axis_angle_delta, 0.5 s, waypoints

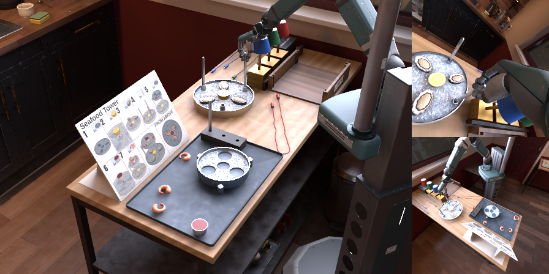R 657 191 1038, 0 0 -100, 96 28 0, 2, tips 15 37 124, 25 53 126, 6 56 125. Base. Camera -990 1106 2016, 73 -33 -60, -41 -91 -1

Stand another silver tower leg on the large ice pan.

position: -0.3 -0.2 -1.9; rotation: -0.69 -0.47 -0.56 0.1; gripper: 0.0; thumb: 0.1 0.6 -0.2; index: -0.1 -0.4 -0.2; middle: 0.0 -0.3 -0.2
base: 0.0 0.0 0.0
